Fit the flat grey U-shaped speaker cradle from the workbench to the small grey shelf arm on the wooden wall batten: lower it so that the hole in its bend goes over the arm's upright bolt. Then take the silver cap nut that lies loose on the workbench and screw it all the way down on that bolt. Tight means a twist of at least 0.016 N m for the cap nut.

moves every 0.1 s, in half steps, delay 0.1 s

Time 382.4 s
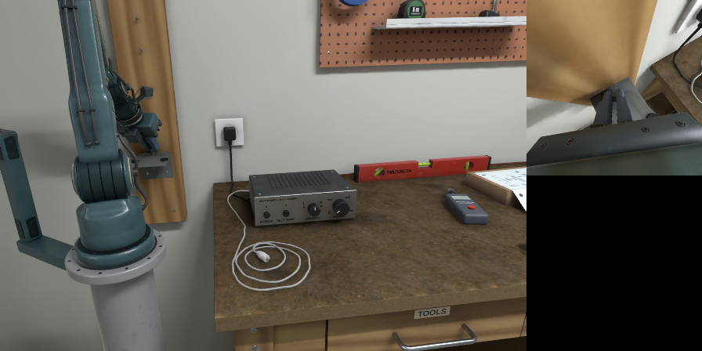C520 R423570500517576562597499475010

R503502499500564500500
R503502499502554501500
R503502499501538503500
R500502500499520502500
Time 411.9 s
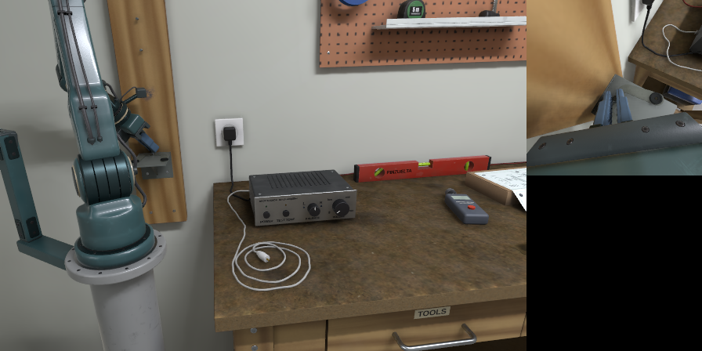C520 R424571500542576549576500435009

R497500501500456500500
R497502501500442500500
R497500501500436500500
R497500501500438500500
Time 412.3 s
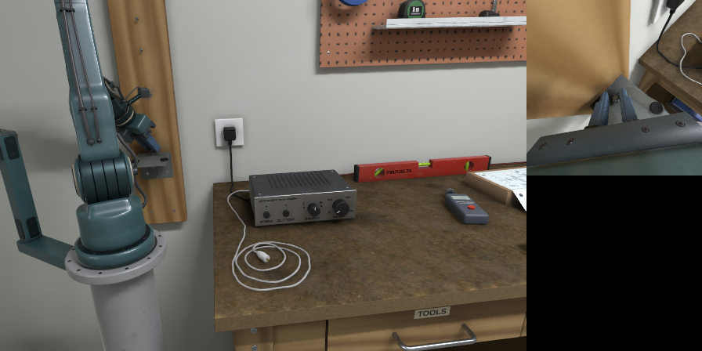C520 R423571500527576558591500458019

R496500499500444500500
R496500499500450500500
R496500499500452500500
R497500501498452499500
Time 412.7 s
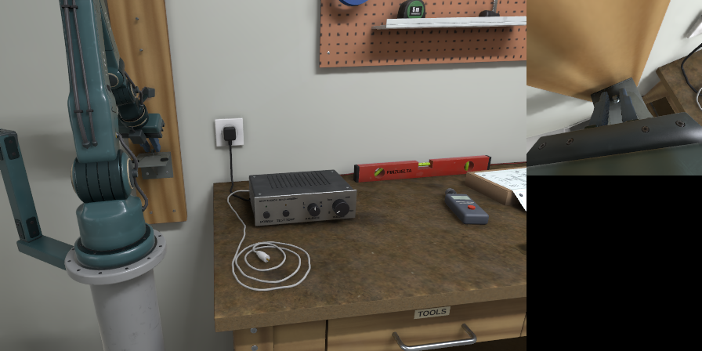C520 R423571500502576564600500497019

R496500501500450500500
R496500501500448500500
R496500499500444500500
R496500499500440500500
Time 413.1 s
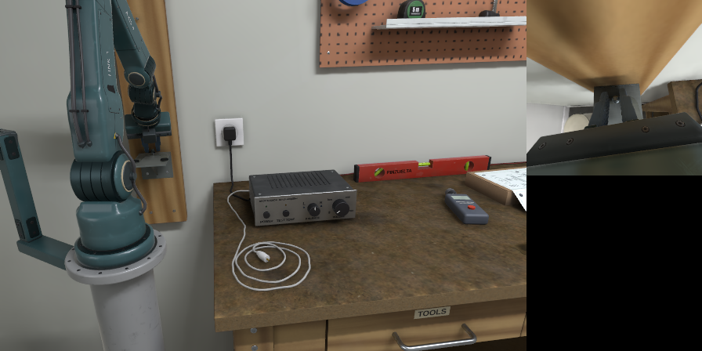C520 R422571500480577561595500531019

R497500497500434500500
R497500497500432500500
R497500497502442501500
R497500497502458501500
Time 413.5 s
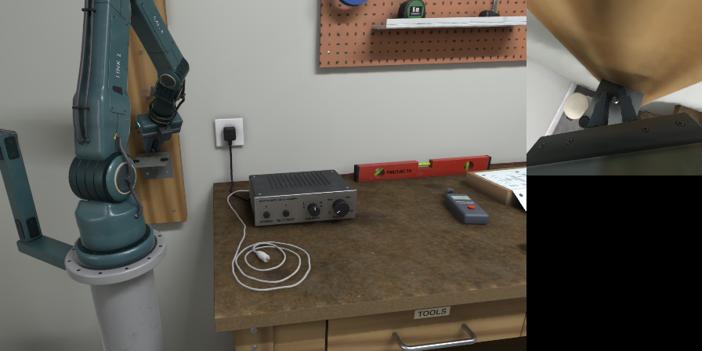C520 R422571500456577546572500569019

R499500497500478500500
R500500500
hold
hold
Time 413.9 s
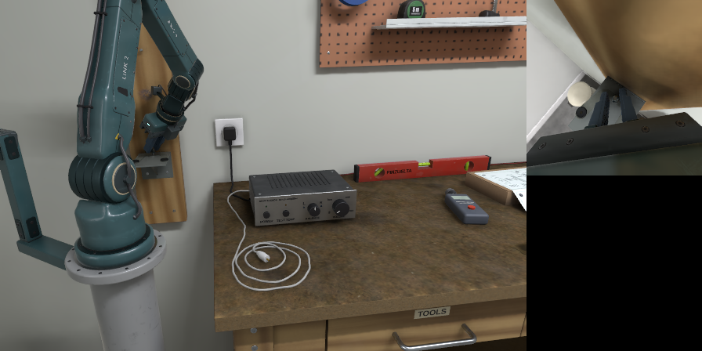C520 R421571499447577537558500582019

R500500500500500500489
R499500502500502500500
R499500502500514500500
R501500503500528500500
R501500503500548500500
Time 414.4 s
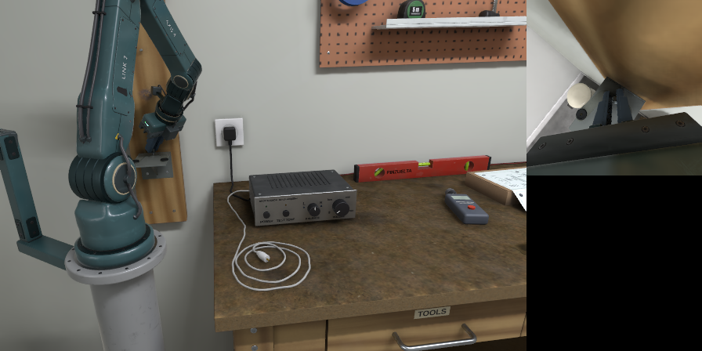C520 R421571500450577540563500578010

R503500503500562500500
R503500503500566500497
R504500501499562502505
R504500501497558501500
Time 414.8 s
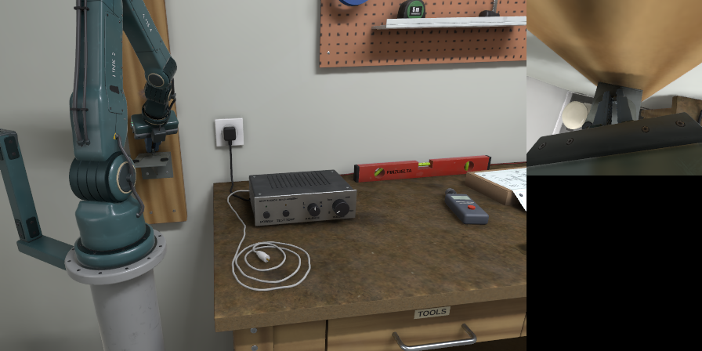C520 R422571500471576557589499546010

R504500501497552501500
R502500501499550502500
R502500501499548502500
R502502501499548502500
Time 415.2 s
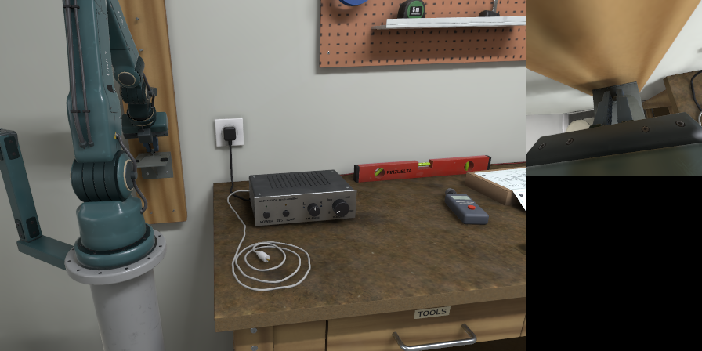C520 R423571500494577564599500510010

R502502501499550502500
R503502499499554502500
R503500499499556502500
R503500499499560502500
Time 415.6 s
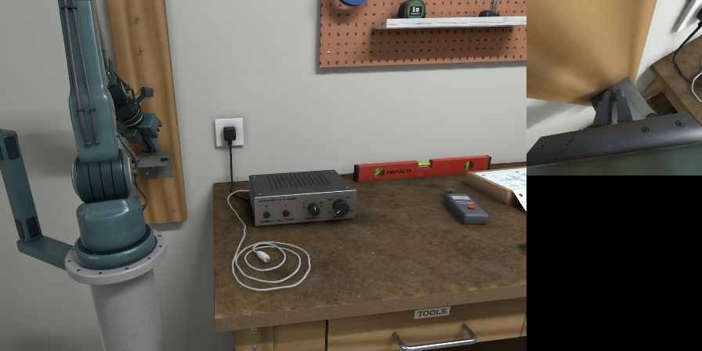C520 R423571500517577562597500474010

R503500499500564500500
R503500499500554500500
R501500498501540503500
R500500500501522503500
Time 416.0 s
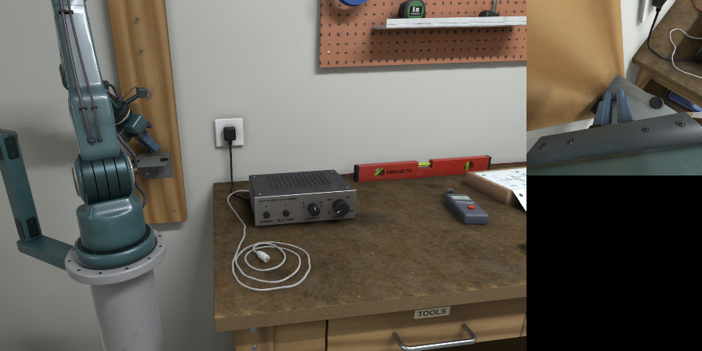C520 R424571500540576551579499439010

hold
hold
R498500499500498500510
R498502499500496500509
R497500501499486502500
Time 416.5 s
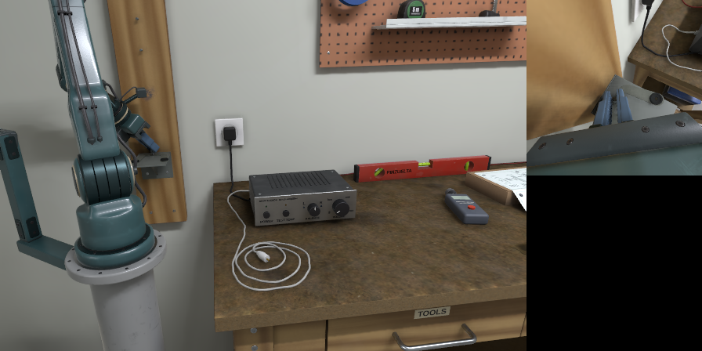C520 R424571500543576548575500434010

R497500501499474502500
R497502501500454500500
R497502501500440500500
R497500501498438499500
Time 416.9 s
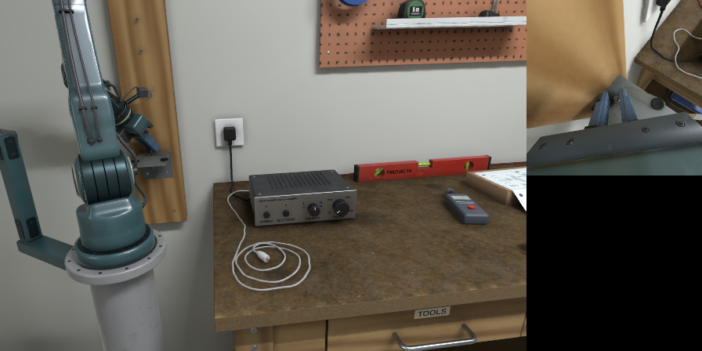C520 R424571500533576555586500449019

R497500501500440500500
R496500501500444500500
R496500499500448500500
R496500499500450500500
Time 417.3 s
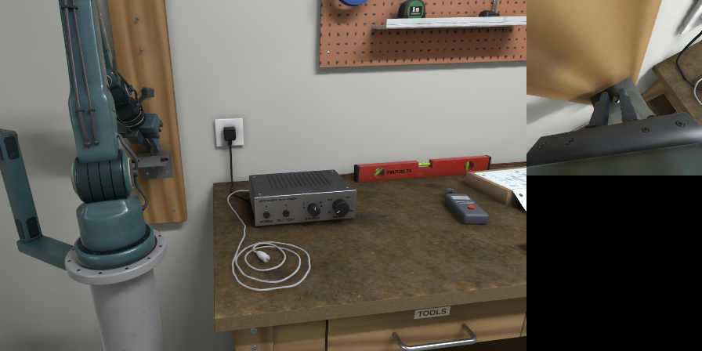C520 R423571500508577564599500488019

R498500499500452500500
R498500499500450500500
R496500501500448500500
R496500501500446500500
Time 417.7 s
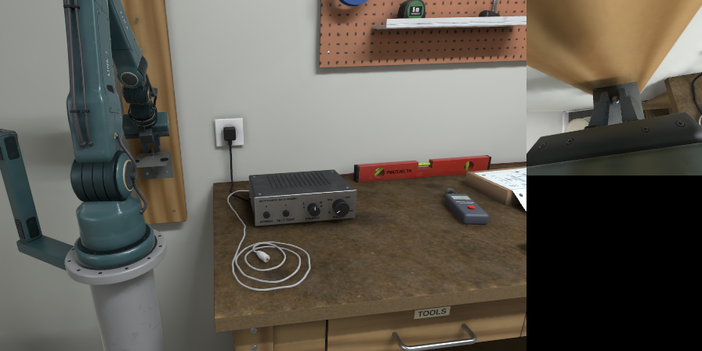C520 R422571500486577563597500522019

R496498499500440500500
R495500496500434500500
R495500496500432500500
R497500497500442500500
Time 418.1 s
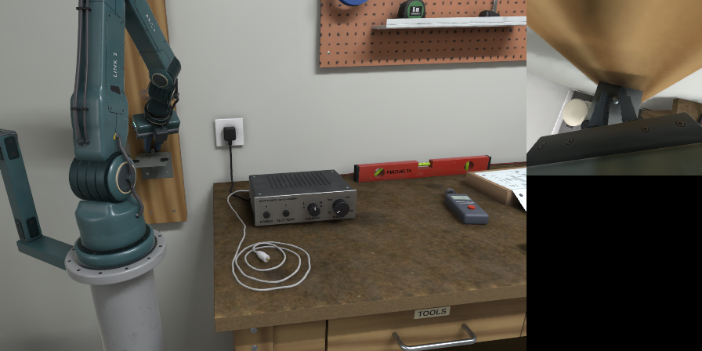C520 R422571500462577551580500560019

R499500497500458500500
R499500497500478500500
hold
hold
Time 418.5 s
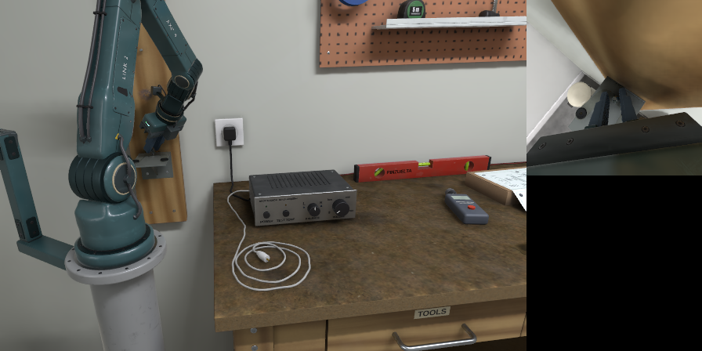C520 R421571499448577537558500581019

R499500502500500500500
hold
R500500500
R500500500500500500489
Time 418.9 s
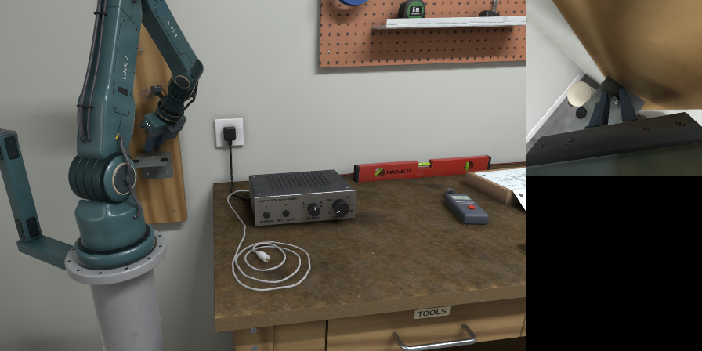C520 R421571499448577537557500582019

hold
R502500501500508500500
R502500501500520500500
R502500501500538500500
R503500503500556500500
R503500503500566500500
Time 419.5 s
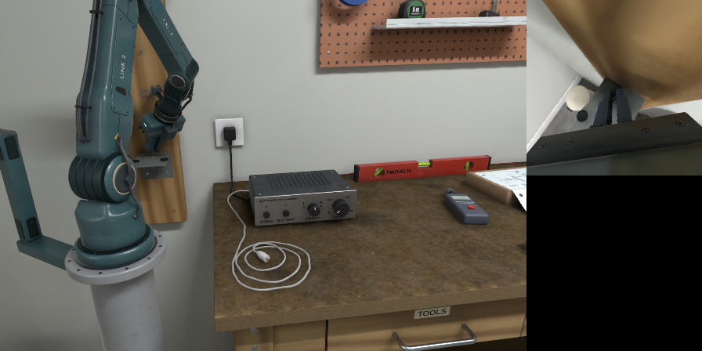C520 R421571500453577544568500573010

R503500503500566500500
R504500501499560502500
R504502501499554502500
R504502501497550501500
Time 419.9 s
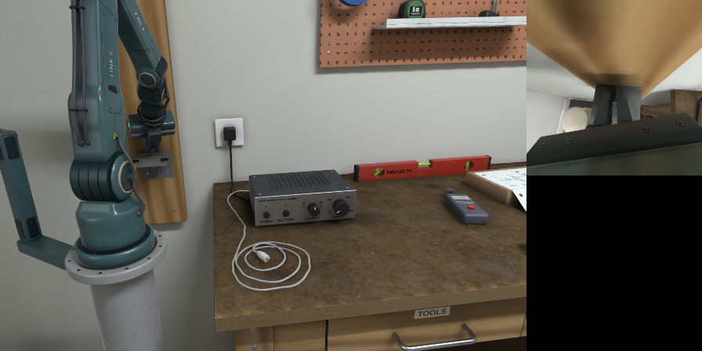C520 R422571500477576560593499536010

R504502501497550501500
R504502501497548501500
R504502501500548500500
R504502501500552500500
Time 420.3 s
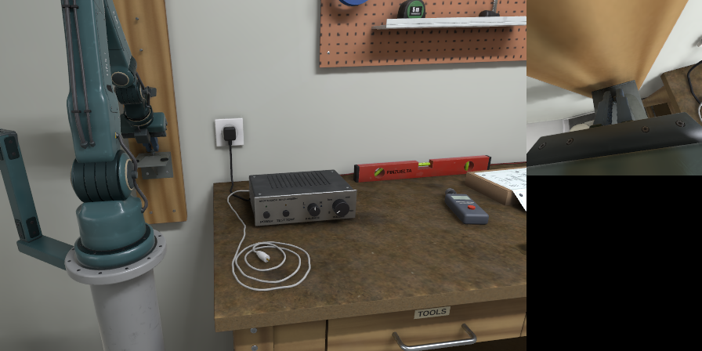C520 R423571500499577564600500502009

R504502499499556502500
R504502499499560502500
R504502499500564500500
R503502499502560501500
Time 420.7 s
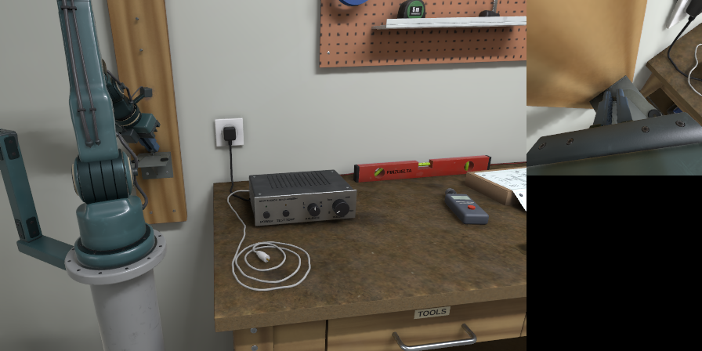C520 R423571500523577560593500464010

R503502499501546503500
R500502500499528502500
R500502500499512502500
hold
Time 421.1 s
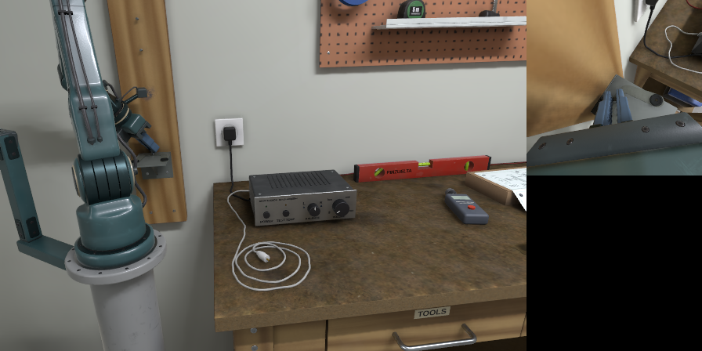C520 R424571500542577549576500435010

hold
R500502500500498500510
R499502502500496500500
R499502502500488500500
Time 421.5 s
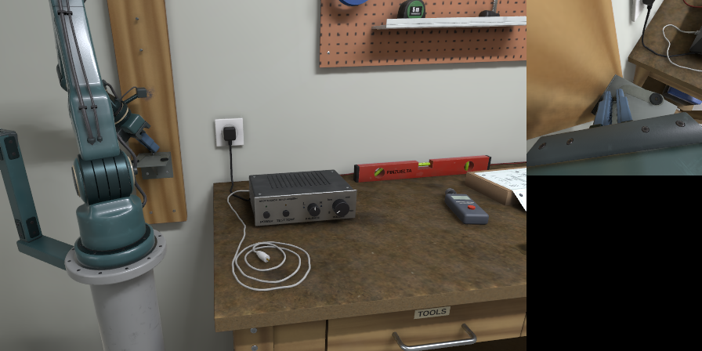C520 R424571500542576549576500435009

R497502501500474500500
R497502501500456500500
R497500501500440500500
R497498501499436502500
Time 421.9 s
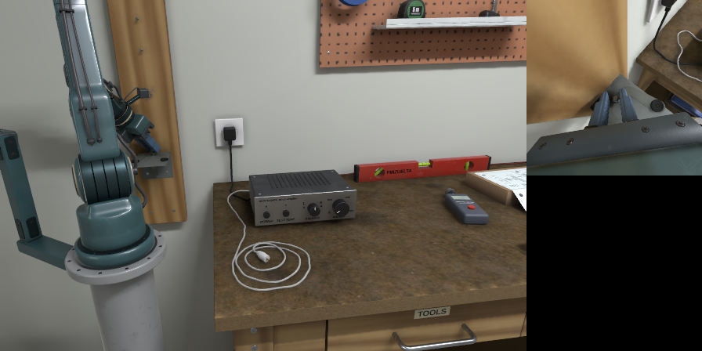C520 R423571500530577557588500453019

R497498501499440502500
R497498501500446500500
R497500501500448500500
R496500499500450500500
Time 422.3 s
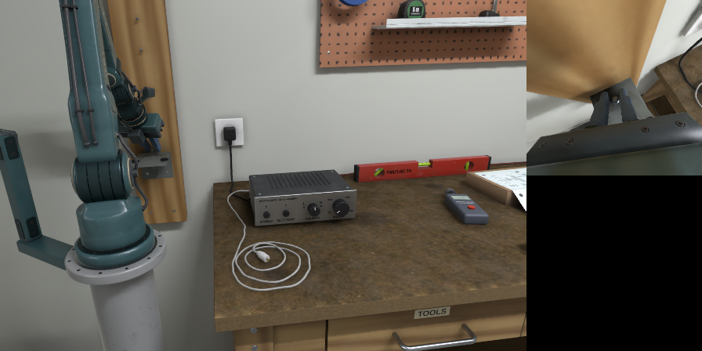C520 R423571500505577564600500492019

R496500501500450500500
R496500501500450500500
R496500499500450500500
R496500499502446501500
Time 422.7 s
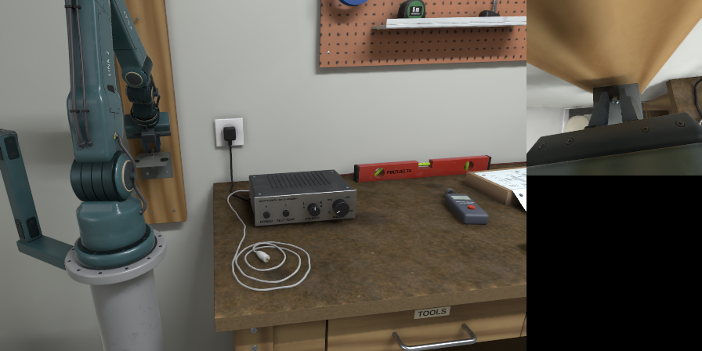C520 R422571500483577561596500527019

R496500499502440501500
R496500499500434500500
R495500496500432500500
R497500497500442500500
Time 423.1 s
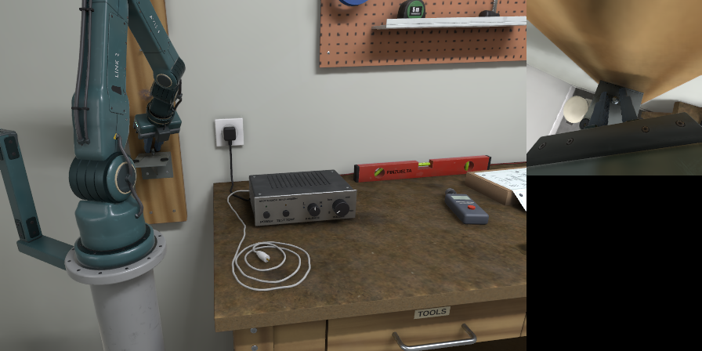C520 R422571500459577549577500564019

R499500497500458500500
R499500497500478500500
hold
hold
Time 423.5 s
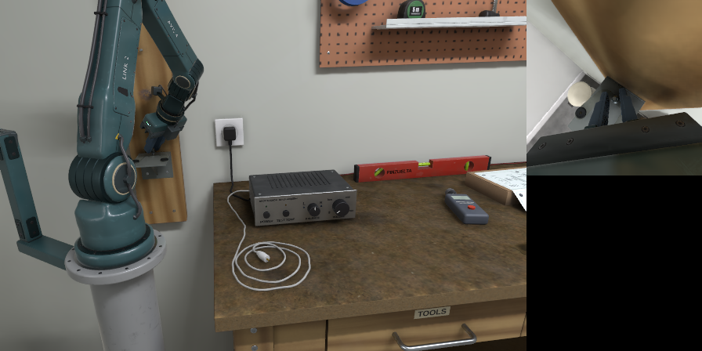C520 R421571499447577537557500582019

R500500500500500500500
hold
R500500500500500500489
hold
R499500502500508500500
R499500502500520500500
R499500502500538500500
R503500503500556500500
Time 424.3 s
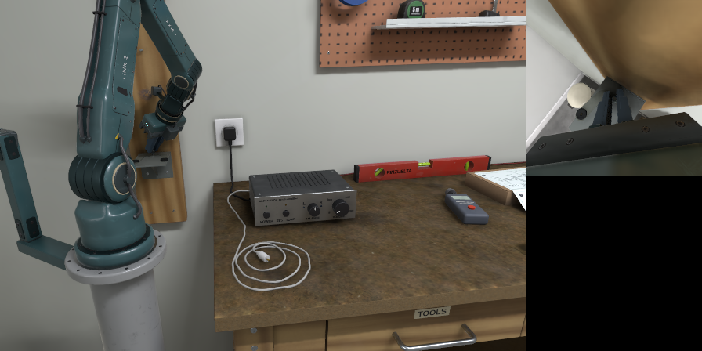C520 R421571499450577540562500578010

R503500503500566500500
R503500503500566500497
R503500503500560500505
R504500501499554502500
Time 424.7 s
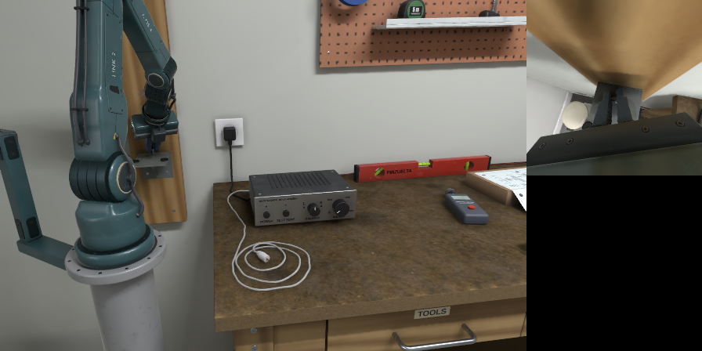C520 R422571500471577557589499545010

R504500501499550502500
R504502501499548502500
R502502501497548501500
R504502501499550502500
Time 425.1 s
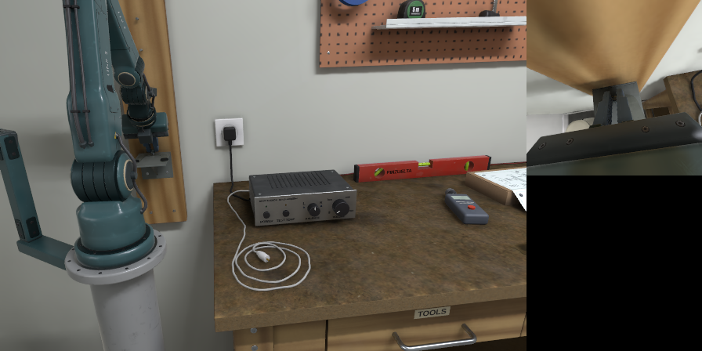C520 R423571500493577564599500511010

R504502501499550502500
R504502501499554502500
R504502501500560500500
R504502499500564500500
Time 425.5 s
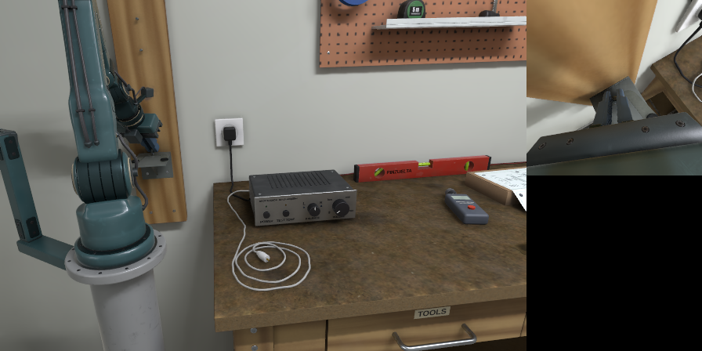C520 R423571500516577562597500475010

R503502499502560501500
R503502499501546503500
R502502501501530503500
R500502500
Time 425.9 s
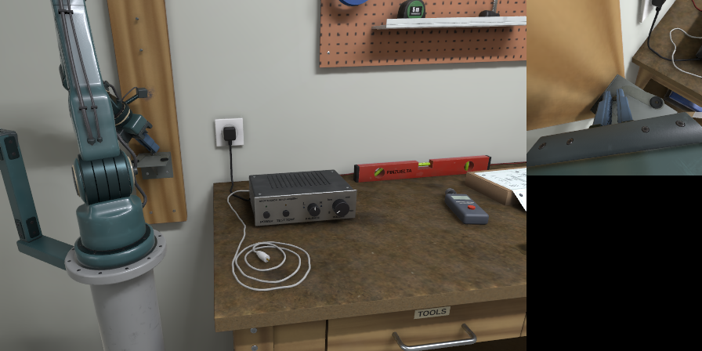C520 R424571500540576551579500439010

R500502500500504500500
hold
hold
R500502500499498502510
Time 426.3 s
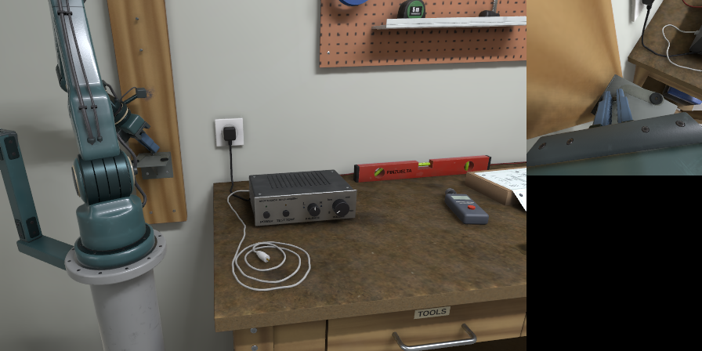C520 R424571500543576549575500434010

R499502502499496502509
R497502501500488500500
R499500502500474500500
R499500502500456500500
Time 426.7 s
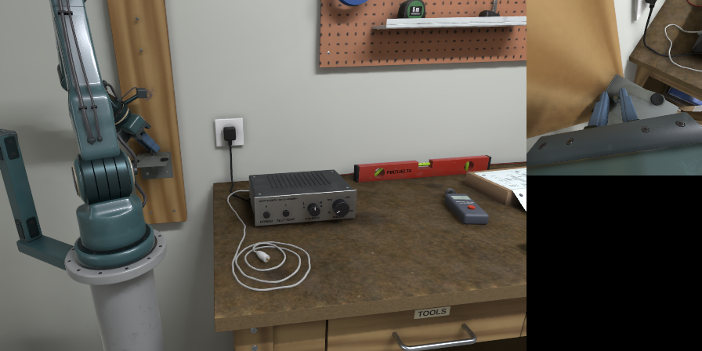C520 R424571500540577550578500437020

R497498501500442500500
R496500501500436500500
R497500501500438500500
R497500501500444500500
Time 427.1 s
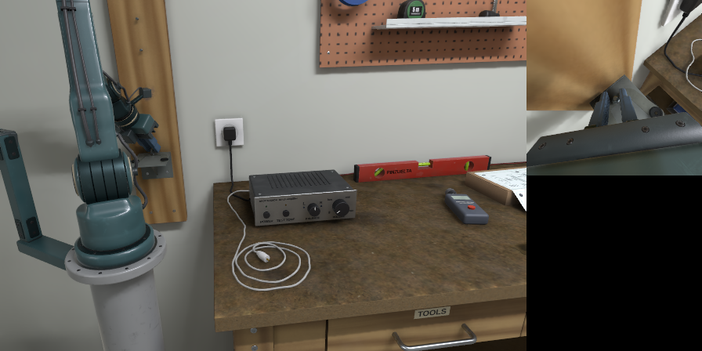C520 R423571500520577561595500469019

R496498501500450500500
R496498499500452500500
R496500499500452500500
R496500499500450500500
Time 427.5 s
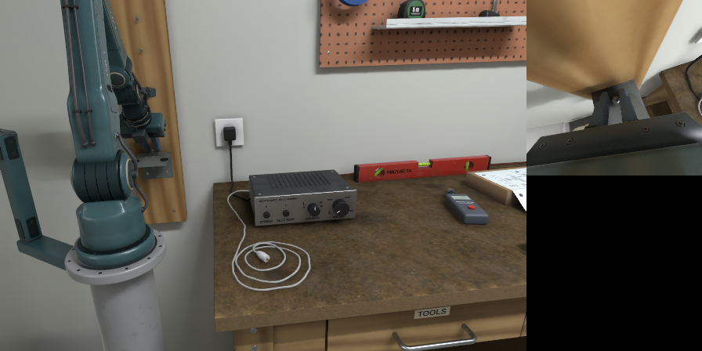C520 R423571500497577564600500505019

R496500501500448500500
R496500501500446500500
R496500499500440500500
R497500497500434500500
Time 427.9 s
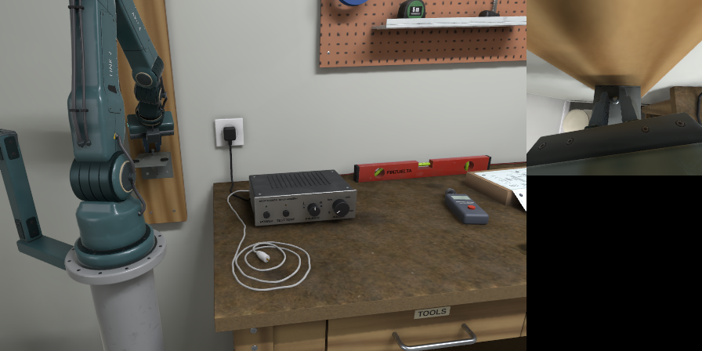C520 R422571500474577559592500540019

R497500497502430501500
R497500497502442501500
R499500497500458500500
R499500497500478500500
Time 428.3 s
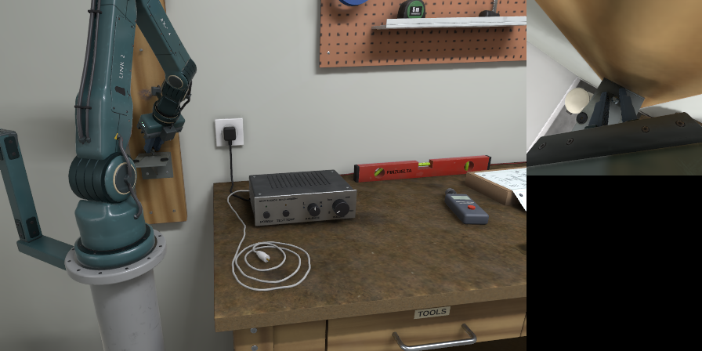C520 R421571500451576542565500576019

R500500500500492500500
hold
hold
hold
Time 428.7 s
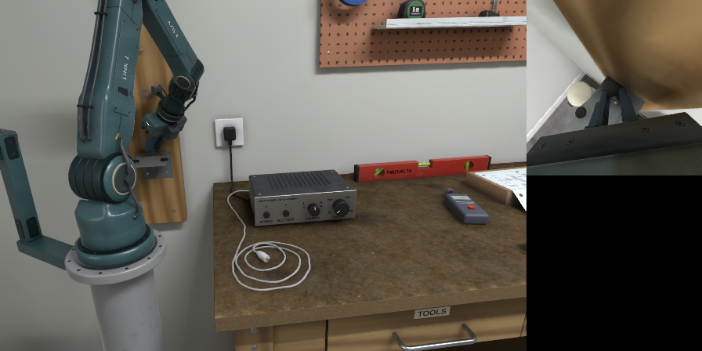C520 R421571499447577537557500582019

R500500500500500500489
R498500499500504500500
R500500500500514500500
R500500500500528500500
R502500501500546500500
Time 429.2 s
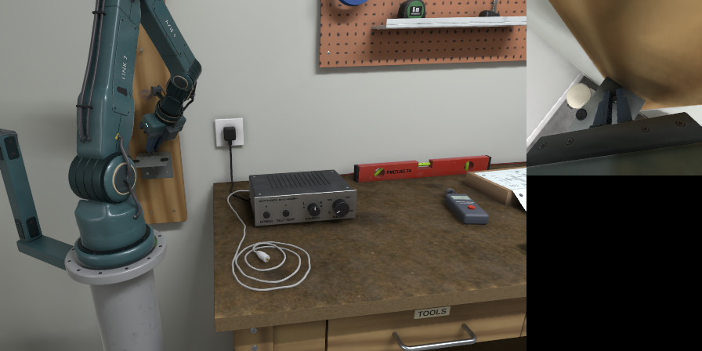C520 R421571500450576540563500578010

R503500503497562501500
R504500501497566501500
R504500501500562500500
R504500501500556500500
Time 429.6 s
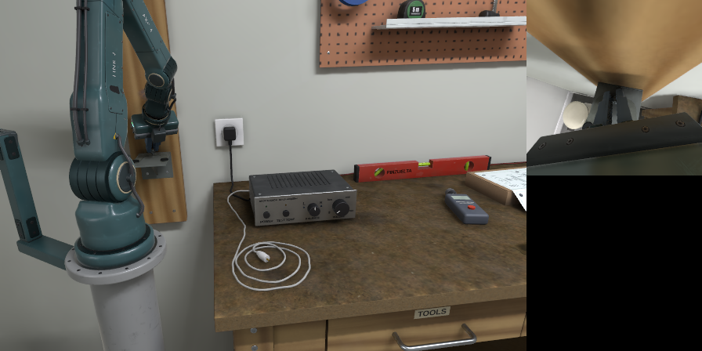C520 R422571500471577557589500546009

R504502501497552501500
R502502501497550501500
R503502499500548500500
R503502499500548500500
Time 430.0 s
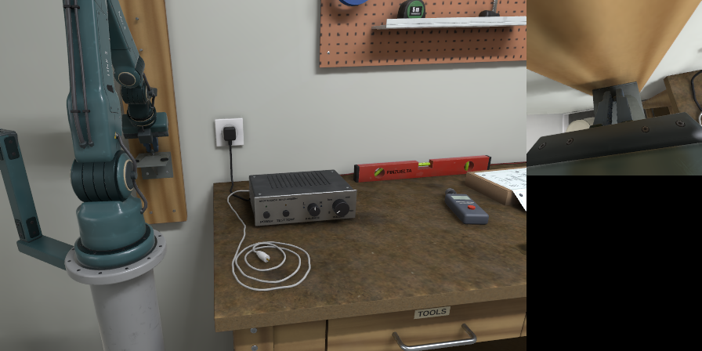C520 R423571500494577564599500510009

R503502499499550502500
R503502499497552501500
R503502499499556502500
R503502499499562502500
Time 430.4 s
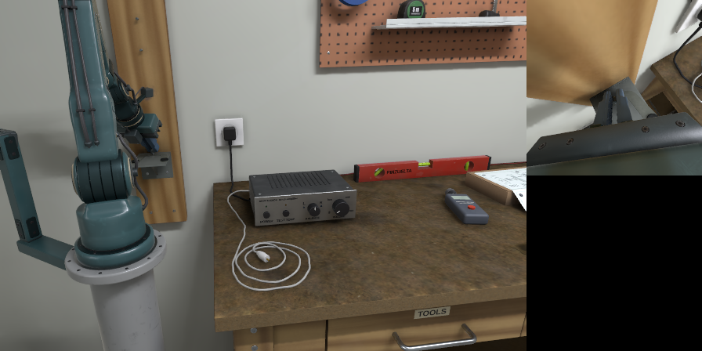C520 R423571500517577562597499475009

R503502499499564502500
R501502498499554502500
R501502498499538502500
R501502498499520502500
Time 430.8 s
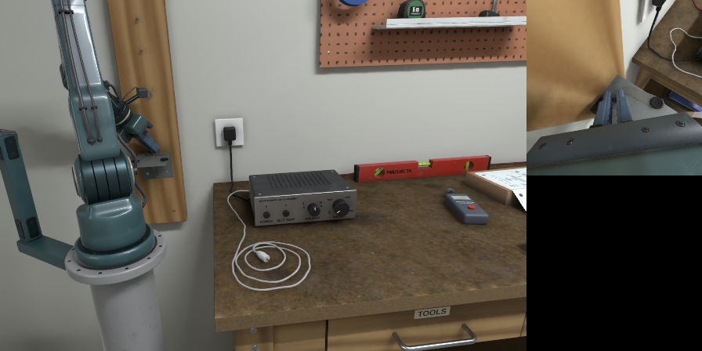C520 R424571500540576551579499439009

hold
R498502499
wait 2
R498502499500500500510
R498502499500498500500
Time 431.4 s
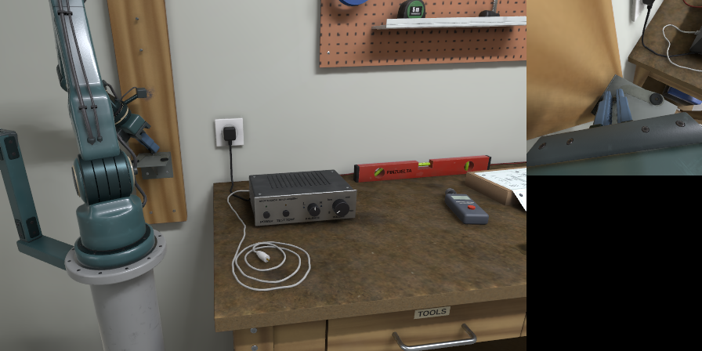C520 R424571500542577549575500434009

R497502501499486502500
R497502501499474502500
R499500502500456500500
R497498501500440500500
